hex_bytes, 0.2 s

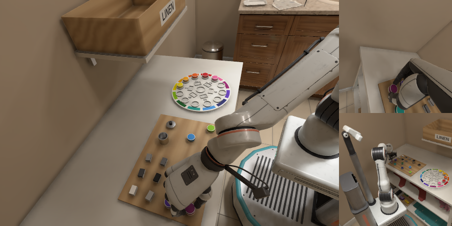R -8 595 176, 0 100 -1, -93 -1 -37, 12, tips 22 42 176, 22 90 178, 9 61 97, -14 57 87, -29 57 78. Camera 1438, -8 72 69, 99 11 0

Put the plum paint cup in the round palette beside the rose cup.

7DD7E273180180080FFFF8008008008008008008028017D28028077DE7F880C7DE
